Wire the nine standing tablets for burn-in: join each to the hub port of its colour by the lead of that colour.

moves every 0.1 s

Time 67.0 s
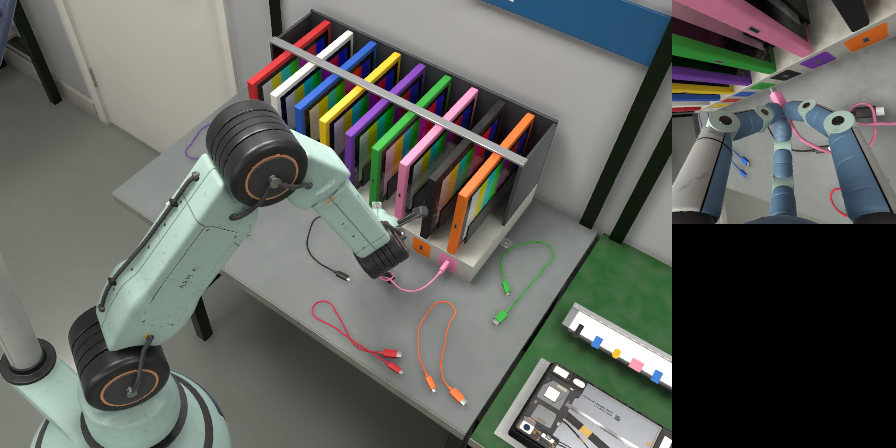C552 R520768458499569573501573431003t500490646i509503646m492503647e479651395

R495511490500482500500
R496510490500483500500
R496509490499483499500
R496509490499482499500
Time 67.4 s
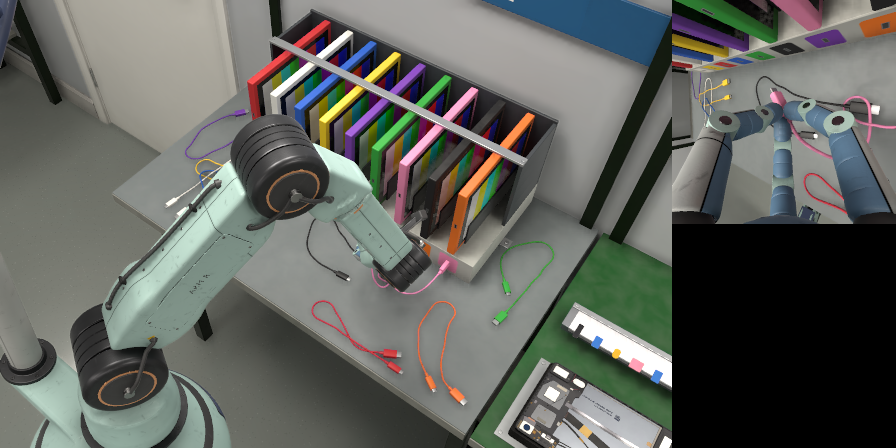C552 R518773453481569570519573434003t500490646i509503646m492503647e485656395

R496509489500482499500
R496510489500482499500
R496509490499482499500
R496508490499483499500
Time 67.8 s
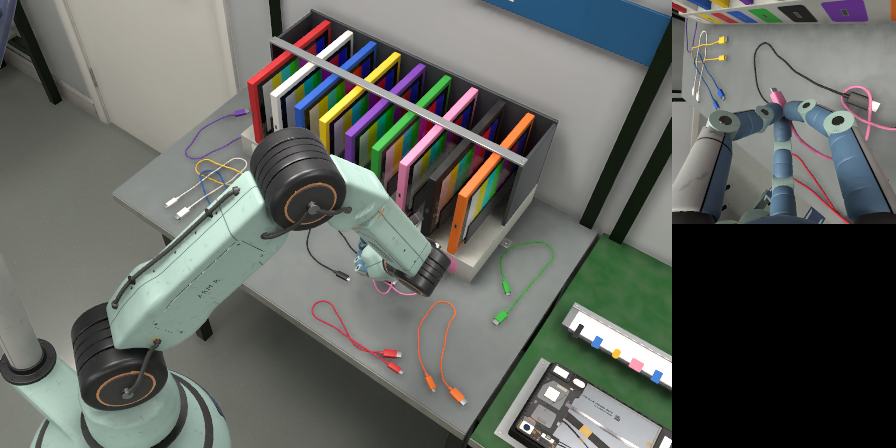C552 R515777448464570562538572442003t500490646i509503646m492503647e491662395

R496509489499483500500
R497509489499482500500
R497508490499482499500
R497507491499482499500
